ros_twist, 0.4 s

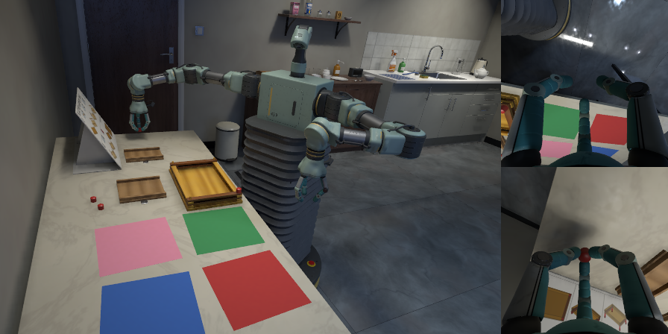R 299 -743 62, 0 0 -100, 50 87 0, 15, tips 0 -15 145, 14 8 145, -14 8 146. L 380 295 118, 0 0 -100, -26 97 0, 42, tips 0 29 147, 25 -15 147, -25 -14 147. Base. Camera 1347 702 693, -75 -51 -43, -59 80 9

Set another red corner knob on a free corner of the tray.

right_twist: {linear: {x: 0.110, y: 0.254, z: 0.029}, angular: {x: 0.00, y: 0.00, z: 0.00}}
right_gripper: {position: 0.000}
right_thumb: {thumb_x: 0.000, thumb_y: 0.000, thumb_z: 0.000}
right_index: {index_x: 0.000, index_y: 0.000, index_z: 0.000}
right_middle: {middle_x: 0.000, middle_y: 0.000, middle_z: 0.000}
left_twist: {linear: {x: 0.000, y: 0.000, z: 0.000}, angular: {x: 0.00, y: 0.00, z: 0.00}}
left_gripper: {position: 0.042}
left_thumb: {thumb_x: 0.000, thumb_y: 0.000, thumb_z: 0.000}
left_index: {index_x: 0.000, index_y: 0.000, index_z: 0.000}
left_middle: {middle_x: 0.000, middle_y: 0.000, middle_z: 0.000}
cmd_vel: {linear: {x: 0.000, y: 0.000}, angular: {z: 0.000}}
